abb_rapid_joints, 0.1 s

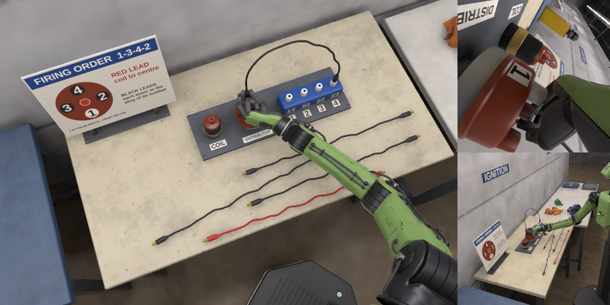R joints 7 33 69 15 -53, 616 -471 134, 77 -64 -1, 64 76 9, 8, tips 12 36 124, 24 58 125, 7 60 125, -10 43 55. Torso joints 849. Base. Camera 368 34 1242, 17 -27 -95, -85 -53 0
MoveAbsJ [7.3,33.4,69.0,15.3,-52.5], vmax, fine, tool0;
g_MoveTo 8.2;
Set_thumb [12.4,36.1,123.6];
Set_index [24.4,58.2,125.2];
Set_middle [7.0,60.4,124.9];
Set_ring [-9.9,42.7,55.4];
Set_torso [849.3];
Set_base [0.0,0.0,0.0];

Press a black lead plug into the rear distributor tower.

MoveAbsJ [7.5,32.7,67.0,16.2,-52.9], vmax, fine, tool0;
g_MoveTo 0.0;
Set_thumb [21.7,74.0,102.7];
Set_index [19.4,36.7,115.2];
Set_middle [5.5,42.9,116.5];
Set_ring [-9.9,42.4,55.9];
Set_base [-0.1,0.0,0.0];
